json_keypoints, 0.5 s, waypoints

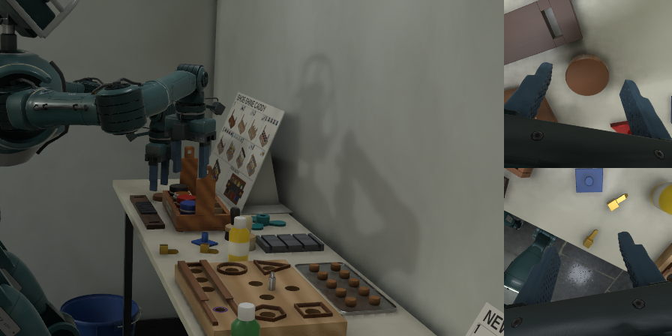R 419 -236 187, 3 4 -100, 67 -75 -1, 62. L 434 221 46, -1 0 -100, 52 85 0, 72. Base. Camera 28 -1975 574, 29 93 -21, 96 -29 5
{"right": {"points": [415.3, -240.4, 307.1, 392.3, -205.3, 187.5, 446.7, -266.1, 187.0]}, "left": {"points": [434.7, 220.1, 165.9, 458.1, 259.7, 45.9, 409.8, 181.3, 45.9]}, "base": [0.0, 0.0, 0.000]}

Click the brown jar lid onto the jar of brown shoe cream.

{"right": {"points": [429.6, -336.6, 306.6, 403.0, -304.7, 186.9, 457.4, -365.4, 186.4]}, "left": {"points": [434.8, 220.2, 165.6, 458.2, 259.9, 45.6, 409.9, 181.5, 45.6]}}
